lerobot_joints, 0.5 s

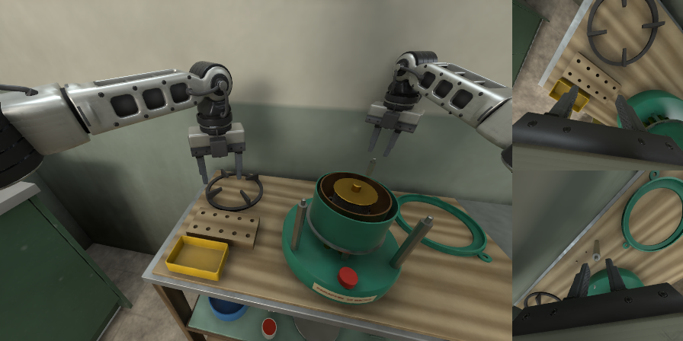R joints 93 47 -77 49 -98 103 -127, 548 -440 192, 0 0 -100, -79 -62 0, 30. L joints 99 7 -91 67 -81 94 -117, 508 4 183, 0 0 -100, 7 -100 0, 68. Torso joints 390. Base. Camera 127 -14 460, 81 -14 -58, -17 -99 0
{"right_j1.pos": 93.2, "right_j2.pos": 47.4, "right_j3.pos": -77.5, "right_j4.pos": 49.4, "right_j5.pos": -97.9, "right_j6.pos": 102.8, "right_j7.pos": -126.9, "right_grip.pos": 27, "left_j1.pos": 99.2, "left_j2.pos": 7.4, "left_j3.pos": -91.3, "left_j4.pos": 66.5, "left_j5.pos": -81.5, "left_j6.pos": 93.6, "left_j7.pos": -116.8, "left_grip.pos": 62, "t1.pos": 390.1, "forward.pos": 0.0, "left.pos": 0.0, "turn_left.pos": 0.0}

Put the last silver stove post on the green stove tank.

{"right_j1.pos": 93.3, "right_j2.pos": 46.3, "right_j3.pos": -77.7, "right_j4.pos": 47.2, "right_j5.pos": -98.3, "right_j6.pos": 102.0, "right_j7.pos": -133.1, "right_grip.pos": 27, "left_j1.pos": 99.3, "left_j2.pos": 7.4, "left_j3.pos": -91.3, "left_j4.pos": 66.5, "left_j5.pos": -81.5, "left_j6.pos": 93.7, "left_j7.pos": -116.9, "left_grip.pos": 63, "t1.pos": 390.1, "forward.pos": 0.0, "left.pos": 0.0, "turn_left.pos": 0.0}
